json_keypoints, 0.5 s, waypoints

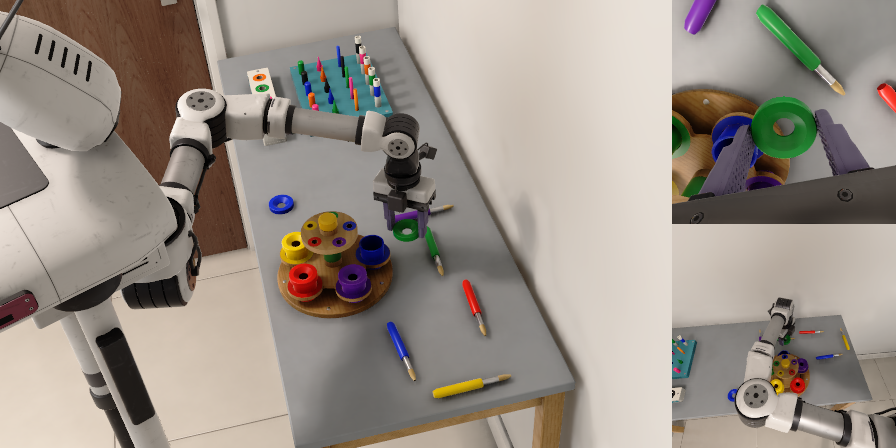R 755 55 103, 0 -1 -100, 51 -86 1, 56. Base. Camera -9 -1046 1334, 36 65 -67, 83 -55 -10
{"arm": {"points": [754.5, 56.4, 222.8, 735.5, 87.7, 102.4, 774.5, 22.7, 103.2]}, "base": [0.0, 0.0, 0.000]}

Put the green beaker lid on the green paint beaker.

{"arm": {"points": [704.2, 187.7, 226.7, 679.1, 207.9, 106.4, 730.4, 165.1, 107.1]}, "base": [-0.1, 0.1, 0.000]}
